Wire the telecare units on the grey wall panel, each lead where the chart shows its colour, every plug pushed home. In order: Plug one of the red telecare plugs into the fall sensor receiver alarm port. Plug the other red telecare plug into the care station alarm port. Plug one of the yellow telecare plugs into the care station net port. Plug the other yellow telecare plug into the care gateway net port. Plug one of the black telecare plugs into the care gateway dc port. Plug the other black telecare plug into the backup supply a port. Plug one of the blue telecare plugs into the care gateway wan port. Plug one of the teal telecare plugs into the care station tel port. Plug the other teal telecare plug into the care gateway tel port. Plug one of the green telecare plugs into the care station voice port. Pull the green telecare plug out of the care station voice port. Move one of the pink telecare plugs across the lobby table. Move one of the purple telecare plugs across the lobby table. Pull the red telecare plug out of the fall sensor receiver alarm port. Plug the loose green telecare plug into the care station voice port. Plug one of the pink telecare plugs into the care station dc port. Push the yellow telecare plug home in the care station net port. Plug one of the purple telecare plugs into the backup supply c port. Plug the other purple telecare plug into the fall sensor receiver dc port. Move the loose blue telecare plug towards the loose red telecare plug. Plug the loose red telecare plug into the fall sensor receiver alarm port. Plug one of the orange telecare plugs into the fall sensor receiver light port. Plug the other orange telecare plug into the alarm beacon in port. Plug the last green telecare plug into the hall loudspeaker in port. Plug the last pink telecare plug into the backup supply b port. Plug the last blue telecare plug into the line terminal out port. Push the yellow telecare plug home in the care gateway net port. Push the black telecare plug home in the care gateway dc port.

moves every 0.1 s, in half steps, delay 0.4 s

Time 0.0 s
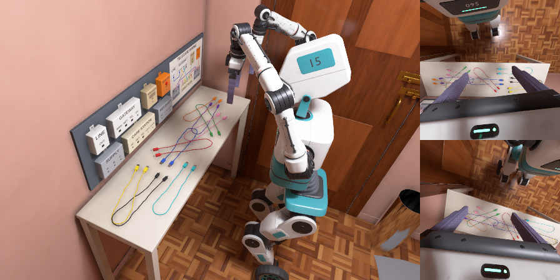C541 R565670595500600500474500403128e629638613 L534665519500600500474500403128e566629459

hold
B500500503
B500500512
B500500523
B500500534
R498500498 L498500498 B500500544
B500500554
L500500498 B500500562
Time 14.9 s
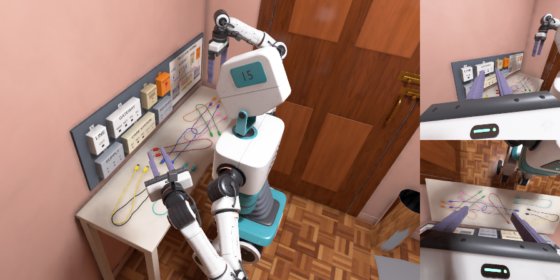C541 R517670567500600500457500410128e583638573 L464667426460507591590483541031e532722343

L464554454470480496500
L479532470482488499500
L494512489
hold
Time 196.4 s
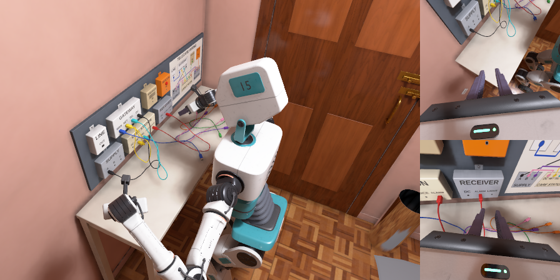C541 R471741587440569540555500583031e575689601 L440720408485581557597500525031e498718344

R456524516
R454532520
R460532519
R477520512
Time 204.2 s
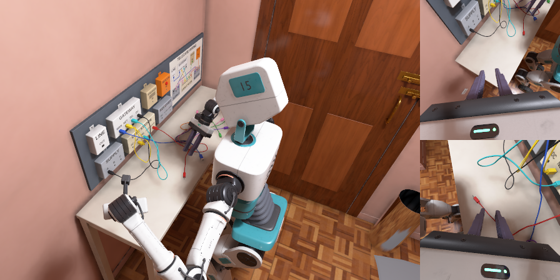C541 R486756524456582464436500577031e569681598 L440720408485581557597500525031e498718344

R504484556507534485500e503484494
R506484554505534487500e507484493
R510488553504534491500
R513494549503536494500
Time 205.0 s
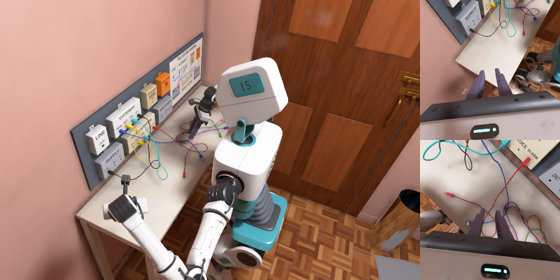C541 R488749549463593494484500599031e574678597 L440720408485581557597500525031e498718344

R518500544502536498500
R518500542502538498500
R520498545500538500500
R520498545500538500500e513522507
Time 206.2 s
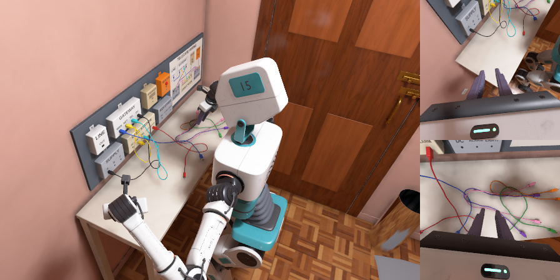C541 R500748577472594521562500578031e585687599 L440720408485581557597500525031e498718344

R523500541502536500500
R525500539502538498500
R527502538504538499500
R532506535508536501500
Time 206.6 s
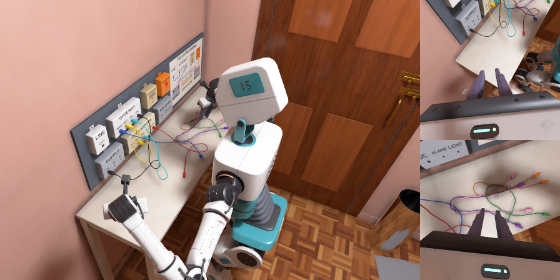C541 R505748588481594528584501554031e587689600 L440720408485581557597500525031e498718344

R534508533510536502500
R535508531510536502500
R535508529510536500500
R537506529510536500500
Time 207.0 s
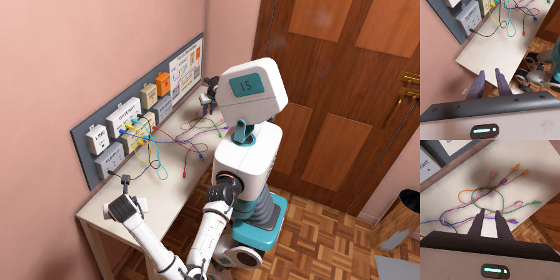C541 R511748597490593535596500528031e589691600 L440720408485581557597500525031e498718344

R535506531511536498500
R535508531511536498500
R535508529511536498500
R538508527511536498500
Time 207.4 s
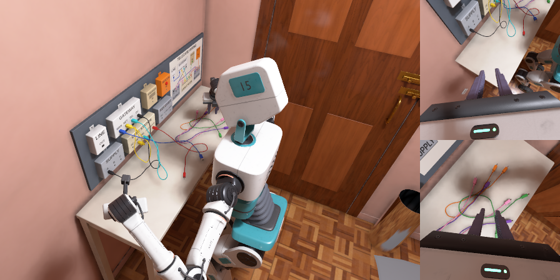C541 R519750604500590543600500500031e590694600 L440720408485581557597500525031e498718344

R535506529509536496500
R535508529509536496500
R534508527509536494500
R534508527509536494500
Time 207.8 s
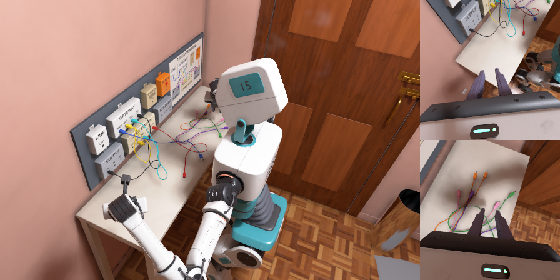C541 R527752610514587548596500473031e590695600 L440720408485581557597500525031e498718344

R535508529509536494500e492492500
R535508529507534493500
R532506526507534493500
R528506524507532493500
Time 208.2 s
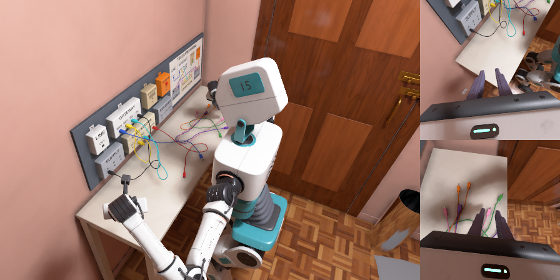C541 R534753616528583548587500450031e588695601 L440720408485581557597500525031e498718344

R523504517505524495500
R514502511503514496500
R507502505502506498500
hold
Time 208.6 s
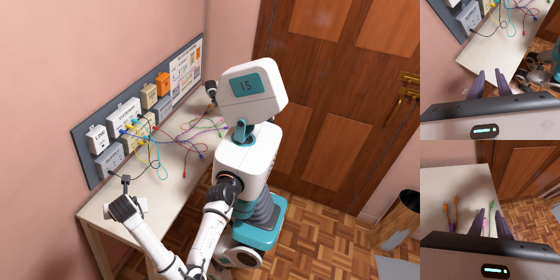C541 R542755623546578542567499426031e585694601 L440720408485581557597500525031e498718344

R500500500
hold
hold
R513510509e515502499
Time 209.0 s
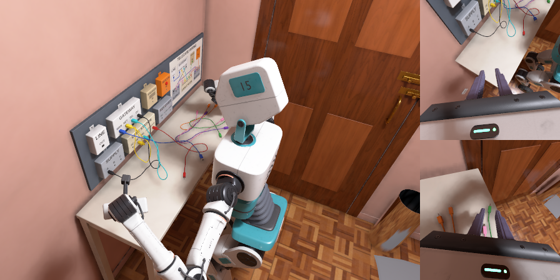C541 R545756625552576538560500420031e585694601 L440720408485581557597500525031e498718344

R527522519500500502500
R536538525
R538552526e537546499
R527560519e522542500
R512556510e508528501
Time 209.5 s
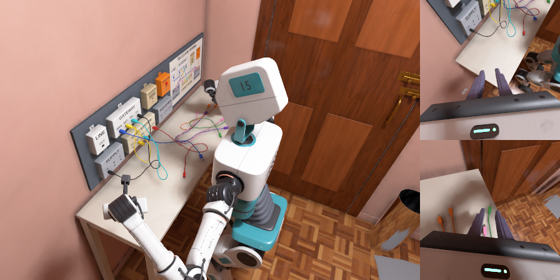C541 R547757626552576539560500420031e588695601 L440720408485581557597500525031e498718344

R504542503
R502524500
R498510500
hold
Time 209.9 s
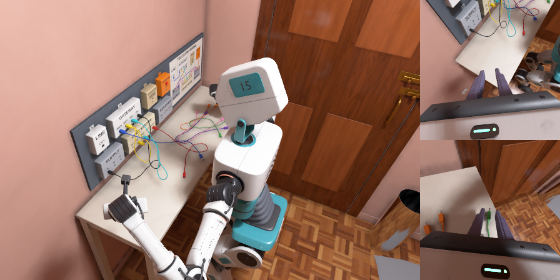C541 R554769631551577538560500420031e593703601 L440720408485581557597500525031e498718344

hold
R500500500500500500469
hold
hold
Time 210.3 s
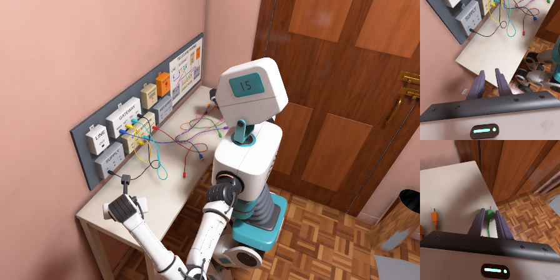C541 R554773631551577539560500420031e592704601 L440720408485581557597500525031e498718344

hold
hold
hold
hold
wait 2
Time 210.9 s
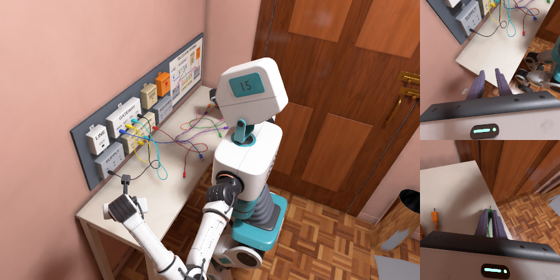C541 R554773631551577539560500420012e592704601 L440720408485581557597500525031e498718344

R500488500
R500474500
R495454495500498500500
R485438491500496500500
R473432483500492500500e484458499
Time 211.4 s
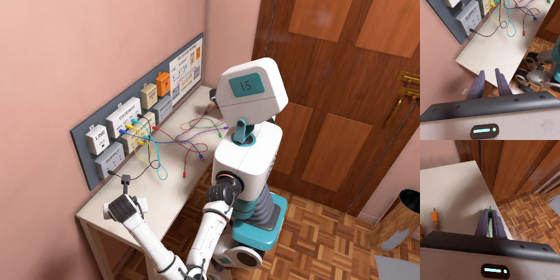C541 R554773631551577539560500420012e592704601 L440720408485581557597500525031e498718344

R462434476500488498500e472438499
R453430471500484498500e466432496
R446430463498482500500e461434493
R440428462500482500500e459432488
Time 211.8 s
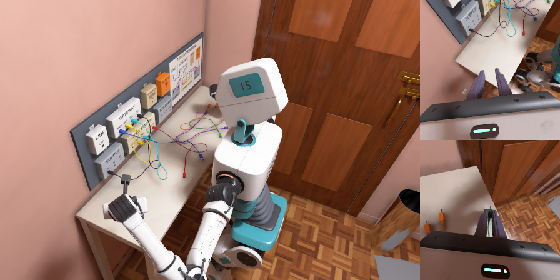C541 R552762630550577540562500422012e592700601 L440720408485581557597500525031e498718344

R440428462500480500500e456438486
R440430462498480500500e459442482
R440432462498480500500e461444478
R442444463500476500500
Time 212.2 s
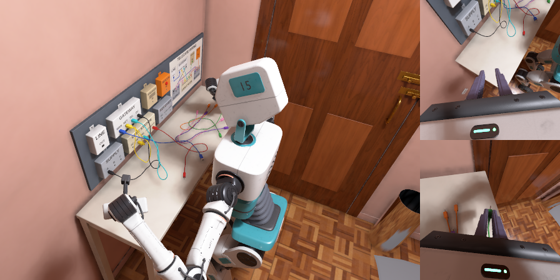C541 R541747622545577546572500430012e583685599 L440720408485581557597500525031e498718344

R444458463500470500500
R447470466500466502500
R451480468500464502500
R451484468500464500500
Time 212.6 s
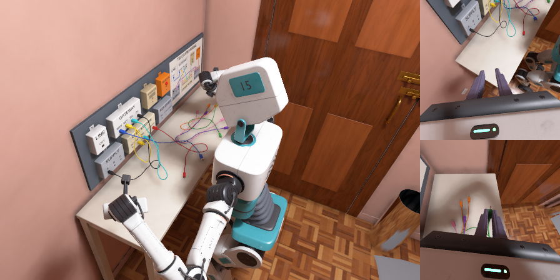C541 R527731614537577552582500442012e574673595 L440721408485581557597500525031e498718344

R449486468500464500500
R449486468500464500500
R451486468500462500500e494484491
R451484466498462502500e498484489
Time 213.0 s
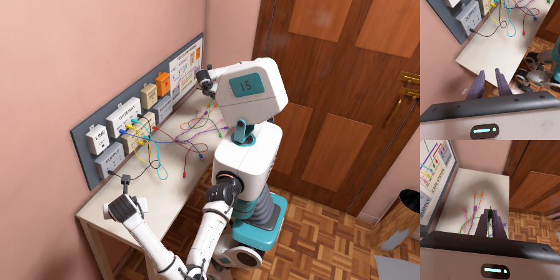C541 R516725606522577560594500466012e570669592 L440720408485581557597500525031e498718344

R449484466498462502500
R449486466500462500500
R452488464500464500500
R453496460500464502500
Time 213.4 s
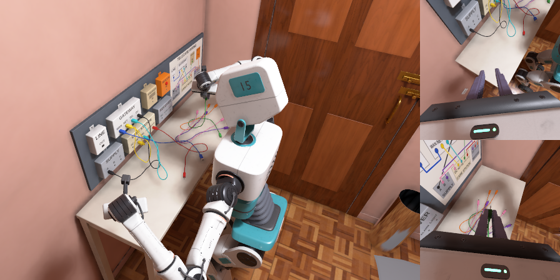C541 R505722599504576564600500494012e568665590 L440720408485581557597500525031e498718344

R453504457500462502500
R454510453500462500500
R454514451498462500500
R454514451498462500500e490500498
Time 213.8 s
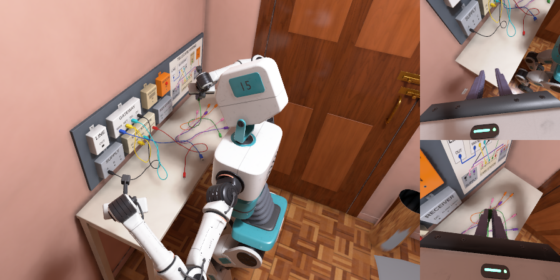C541 R494719591486577563598500522012e566664589 L440720408485581557597500525031e498718344

R456514451500464502500e490500498
R457516449500464502500e489504502
R457516449500462500500e487506502
R455516449500462500500e485508503
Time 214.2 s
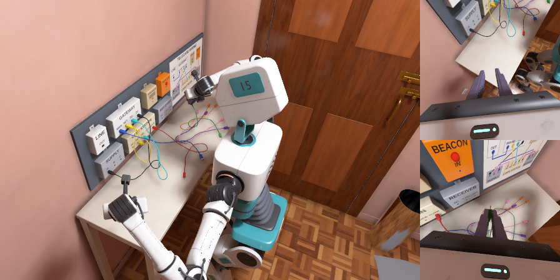C541 R485721582471577557589500546012e564665589 L440720408485581557597500525031e498718344

R455520447498464500500e481510503
R454528444498470500500e468506496
R450536442500474502500e453504489
R447546437500478502500e440506483
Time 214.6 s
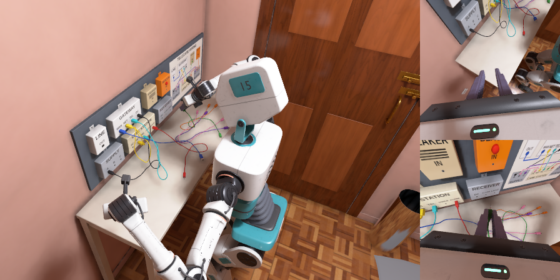C541 R475724571456576547572500569012e561665588 L440720408485581557597500525031e498718344

R447554435498482502500e433510477
R446554439498486500500e430512472
R445550447500486500500e432516471
R444542465500490502500e447520480
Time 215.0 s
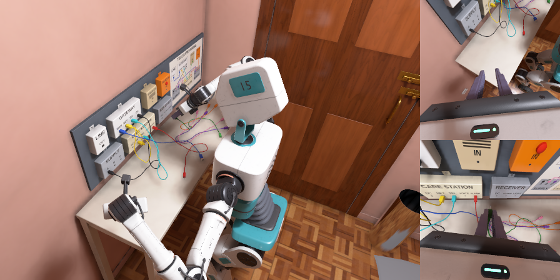C541 R464730558446577535554500584012e553666587 L440720408485581557597500525031e498718344

R447532488500494502500e462522487
R456520504e477516494
R470510509
R484504507
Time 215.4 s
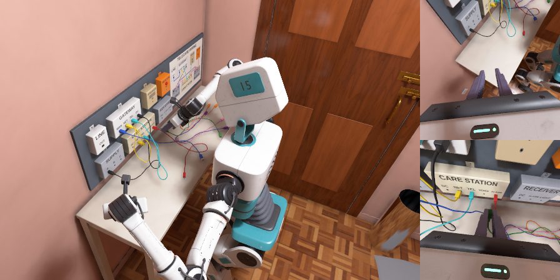C541 R451743544442577528543499590012e535670580 L440720408485581557597500525031e498718344

R495502503
hold
hold
hold
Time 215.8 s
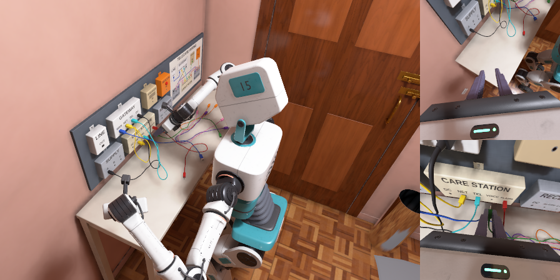C541 R442747544442577527541500591012e531672578 L440720408485581557597500525031e498718344

hold
R489500506
R480500510500498500500
R482502509
R489500506
R491500504
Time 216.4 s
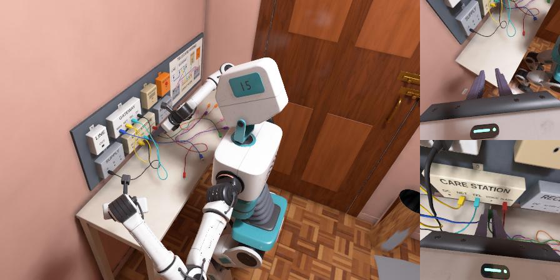C541 R442747545441576527541500591012e530673578 L440720408485581557597500525031e498718344

R491500502
R489500502
R491500502
R493500503
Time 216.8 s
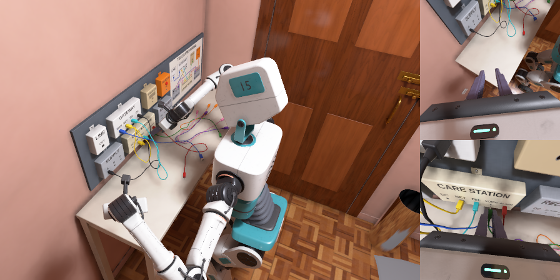C541 R438747547441577526541500591012e530674579 L440720408485581557597500525031e498718344

hold
hold
R489500506
R482500509
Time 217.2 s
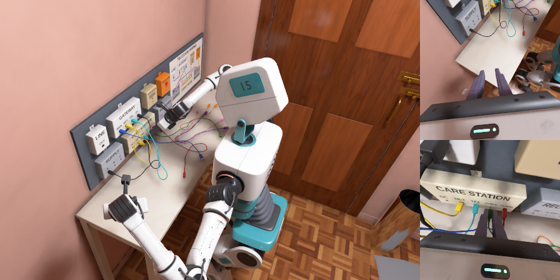C541 R437747547442577526541500591012e529674578 L440720408485581557597500525031e498718344

R478500510
R473500511
R475500512
hold
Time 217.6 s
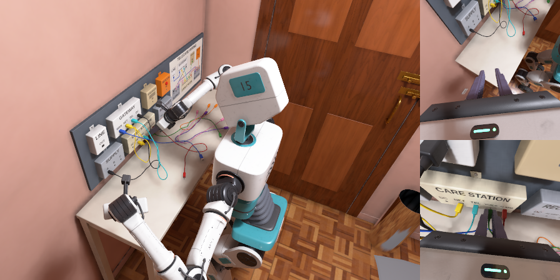C541 R436747548442577526540500591012e529675578 L441720408485581557597500525031e498718344

hold
R491500504501500504519
R498498502
R500498500
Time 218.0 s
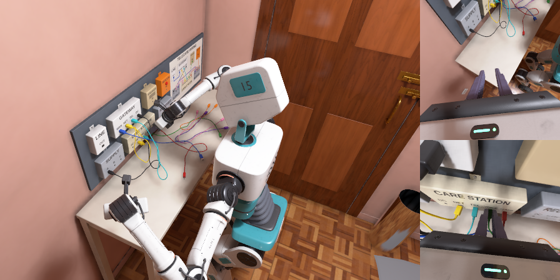C541 R434747548443578526541500591012e528675578 L441720408485581557597500525031e498718344

hold
R502500500500500502500
hold
hold
hold
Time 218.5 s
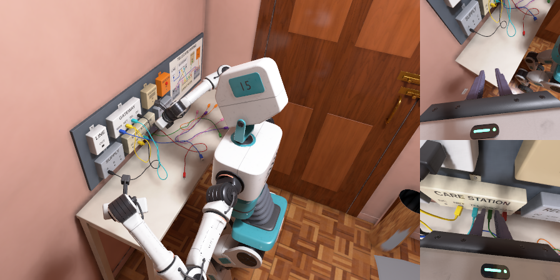C541 R434747548442577526541500591031e528675578 L440720408485581557597500525031e498718344

R507490497e505488497
R518480493
R536468482
R553462476
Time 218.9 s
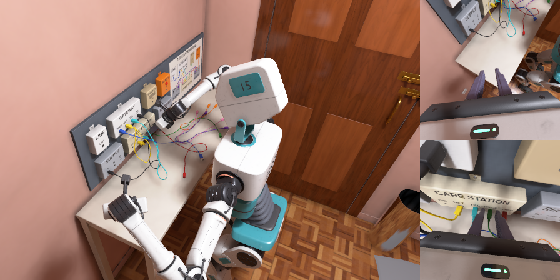C541 R434747548441576526541500591031e528675578 L440720408485581557597500525031e498718344

R573468467
R586480463e535468500
R590488464500502498500
R587494472500504498500
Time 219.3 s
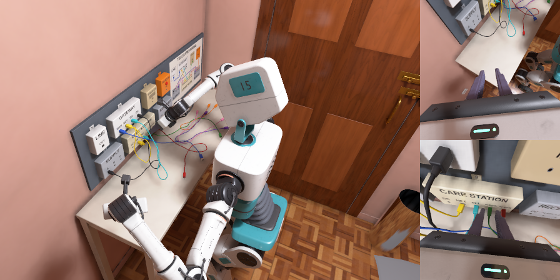C541 R440742545441576526541500591031e533670579 L440720408485581557597500525031e498718344

R573502500502512500500
R559508534502520502500
R543514565502528502500e528500515
R533518586502534502500e525506517
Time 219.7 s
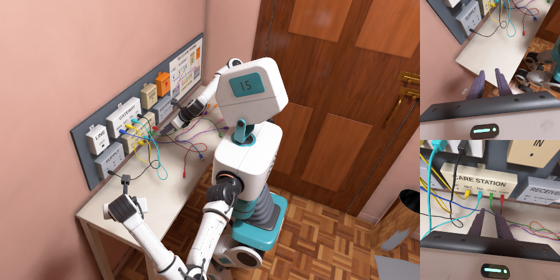C541 R459737538441576527541500591031e540664579 L440720408485581557597500525031e498718344

R527518593504536503500e521512520
R527520595506536503500e519516520
R527520595506536503500e517516517
R527518593506536503500e517516517
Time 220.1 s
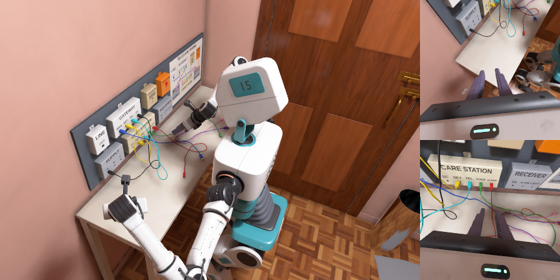C541 R471740547444574537556500583031e546665583 L440720408485581557597500525031e498718344

R529516593506536503500e515518517
R529518593506536503500e513524519
R527518593507536503500e511540527
R527518593507536503500
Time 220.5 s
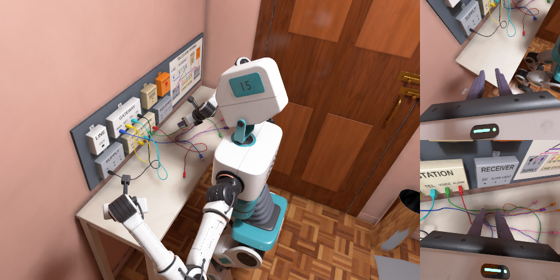C541 R477744568455572553576500565031e551668588 L440720408485581557597500525031e498718344

R527518593506536501500
R527518593506536501500
R528518591508536501500
R528518591508536501500e501536515
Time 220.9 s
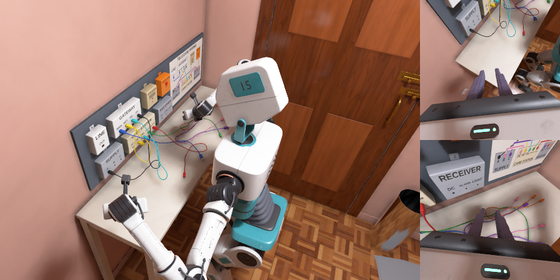C541 R483748589470568567591500541031e554676593 L440721408485581557597500525031e498718344

R526518586506534501500
R524516580506530501500
R517510560506524499500
R511506537504516499500
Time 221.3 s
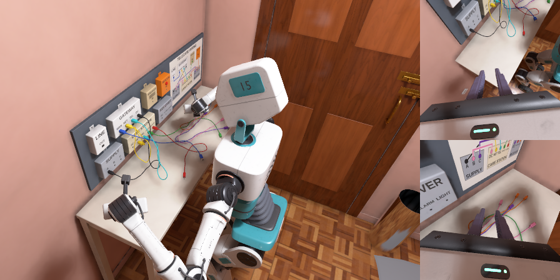C541 R488751607487565575598500518031e556680595 L440720408485581557597500525031e498718344

R505504517
hold
hold
R500498498
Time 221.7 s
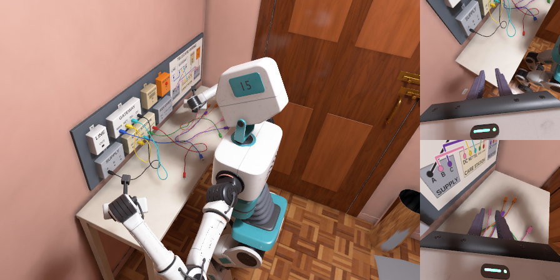C541 R494755624505562578600499495031e555686597 L440720408485581557597500525031e498718344

hold
hold
hold
R499510516500500502500e507514505
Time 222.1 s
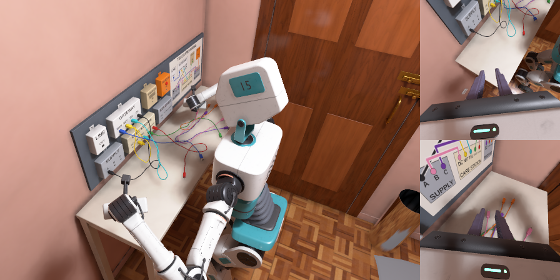C541 R494756626507562578600499492031e555686597 L440720408485581557597500525031e498718344

R500522533e512526510
R502540541e512536512
R502552543e510544512
R502558531e502540509
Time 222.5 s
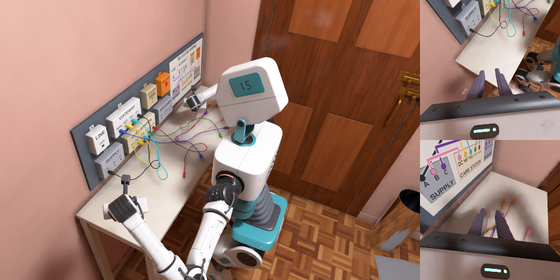C541 R494756627506562579600500492031e556687598 L440721408485581557597500525031e498718344

R501556515
R499540504
R500524502
R500510500
